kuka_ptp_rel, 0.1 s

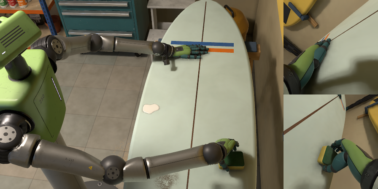R joints 68 5 -50 30 77 -56 -83, 773 -58 916, 40 -5 -92, 11 99 0, 71, tips 15 4 124, 21 89 126, 4 91 125, -12 91 122, -28 96 106. L joints 22 54 -27 64 33 -14 30, 636 592 832, 43 11 -89, -87 -22 -45, 30, tips 55 -104 74, 27 -145 96, 4 -154 100, -18 -145 97, -40 -123 86. Camera 625 -768 2075, -14 66 -73, 99 10 -10

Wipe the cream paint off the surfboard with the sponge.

R: PTP_REL {A1 0.04, A2 -0.06, A3 0.01, A4 -0.16, A5 0.04, A6 0.01, A7 -0.10}
R: GRIP(50.4)
R: SET_thumb({thumb_x 0.0, thumb_y 3.8, thumb_z 0.0})
R: SET_index({index_x 0.0, index_y -3.7, index_z 0.0})
R: SET_middle({middle_x 0.0, middle_y -3.6, middle_z 0.0})
R: SET_ring({ring_x 0.0, ring_y -3.7, ring_z 0.0})
R: SET_little({little_x -0.4, little_y -5.7, little_z 0.0})
L: PTP_REL {A1 0.05, A2 -0.08, A3 -0.07, A4 -0.18, A5 0.05, A6 0.12, A7 -0.09}
L: GRIP(30.7)
L: SET_index({index_x 0.3, index_y -1.3, index_z -2.0})
